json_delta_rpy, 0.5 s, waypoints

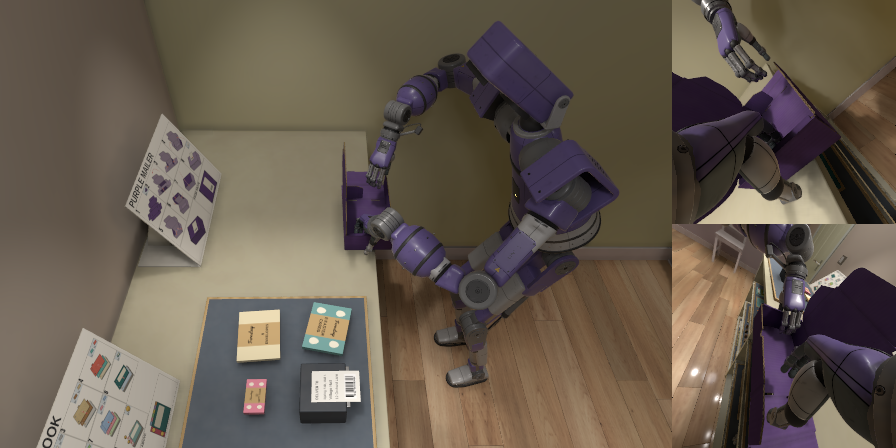R 390 -227 930, 2 -2 -100, 58 82 0, 57, tips 15 11 124, 21 82 125, 4 82 125, -12 82 121. L 481 -4 875, 27 0 -96, 6 100 1, 60, tips 15 -11 125, 20 -85 125, 4 -87 125, -12 -85 122. Base. Camera 717 965 2048, -10 -67 -74, -99 13 1

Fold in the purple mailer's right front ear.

{"right": {"position": {"x": -10.6, "y": -0.2, "z": -35.5}, "rotation": {"roll": 1.1, "pitch": 1.7, "yaw": -0.4}, "thumb": {"thumb_x": 0.1, "thumb_y": 0.1, "thumb_z": 0.0}, "index": {"index_x": 0.0, "index_y": 0.4, "index_z": -0.3}, "middle": {"middle_x": -0.1, "middle_y": 0.4, "middle_z": -0.1}, "ring": {"ring_x": 0.0, "ring_y": 0.4, "ring_z": 0.0}}, "left": {"position": {"x": -17.2, "y": -14.9, "z": -10.9}, "rotation": {"roll": 3.3, "pitch": 13.6, "yaw": 1.0}, "grip": 0.59, "thumb": {"thumb_x": -0.1, "thumb_y": -0.6, "thumb_z": -0.6}, "index": {"index_x": 0.0, "index_y": 2.3, "index_z": 0.0}, "middle": {"middle_x": 0.0, "middle_y": 4.0, "middle_z": 0.0}, "ring": {"ring_x": 0.0, "ring_y": 0.5, "ring_z": 0.0}}, "base": {"forward": 0.0, "left": -0.1, "turn_left": 0.0}}
